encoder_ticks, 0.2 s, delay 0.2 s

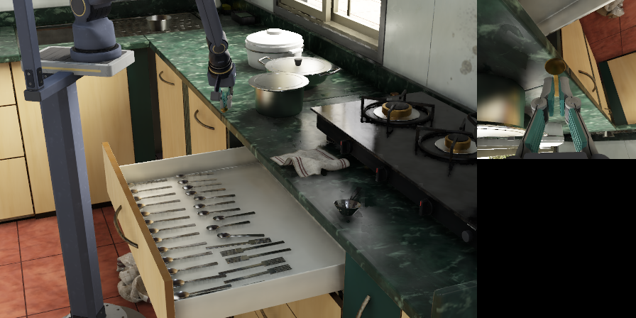R joints 20 58 37 125 -24 6 -71, 409 174 216, -6 46 -88, -99 -13 0, 5. Camera 942 -1548 837, -25 88 -41, 96 27 -2
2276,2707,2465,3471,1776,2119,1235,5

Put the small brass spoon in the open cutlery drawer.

2463,2741,2411,3515,1742,2046,1207,0
